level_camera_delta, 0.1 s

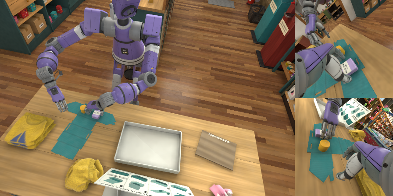R -449 976 711, 4 100 -6, 58 -8 -81, 58, tips 15 11 124, 21 83 125, 4 83 125, -12 84 122. L -248 1010 693, 0 100 0, 95 0 -33, 63, tips 15 -8 125, 21 -86 126, 4 -86 126, -12 -86 121. Base. Camera 1042, 6 77 63, 100 -8 0

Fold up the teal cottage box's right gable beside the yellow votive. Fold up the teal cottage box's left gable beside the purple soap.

R500500500500500500501t500500500i500500500m500501500r500501500 L505470495500496501499t500500500i500500500m500500500r500500500 B500500500
